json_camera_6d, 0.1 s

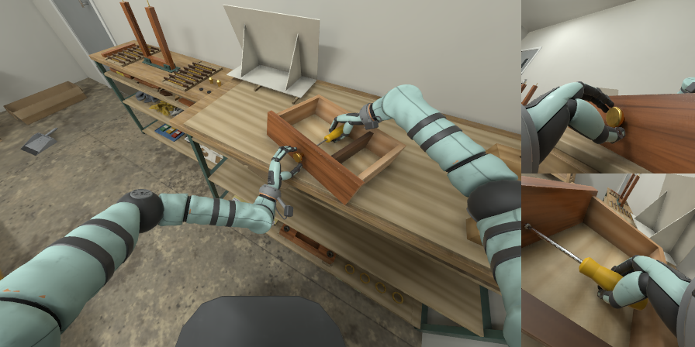R 253 -118 621, -18 69 70, -56 -66 50, 0, tips 13 35 102, 19 43 103, 4 41 103. L 106 -46 540, 81 -46 35, 43 89 18, 38, tips 12 -14 104, 20 -65 105, 5 -65 105. Base. Head 0 42. Camera 464, 0 -60 -80
{"right": {"position": [0.253, -0.118, 0.621], "rotation": [-0.809, 0.300, -0.506, -0.560, -0.658, 0.504], "gripper": 0.000, "thumb": [0.013, 0.035, 0.102], "index": [0.019, 0.043, 0.103], "middle": [0.004, 0.041, 0.103]}, "left": {"position": [0.106, -0.046, 0.540], "rotation": [0.390, -0.007, -0.921, 0.430, 0.886, 0.176], "gripper": 0.038, "thumb": [0.012, -0.014, 0.104], "index": [0.020, -0.065, 0.105], "middle": [0.005, -0.065, 0.105]}, "base": [0.000, 0.000, 0.000], "head": [-0.001, 0.732]}

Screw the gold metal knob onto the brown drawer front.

{"right": {"position": [0.252, -0.117, 0.620], "rotation": [-0.808, 0.305, -0.505, -0.562, -0.657, 0.503], "gripper": 0.000, "thumb": [0.019, 0.048, 0.097], "index": [0.017, 0.033, 0.099], "middle": [0.004, 0.041, 0.103]}, "left": {"position": [0.105, -0.046, 0.539], "rotation": [0.161, -0.392, -0.906, 0.559, 0.792, -0.244], "gripper": 0.028, "thumb": [0.013, -0.019, 0.104], "index": [0.020, -0.057, 0.105], "middle": [0.005, -0.060, 0.105]}, "base": [0.000, 0.000, 0.000], "head": [-0.001, 0.732]}
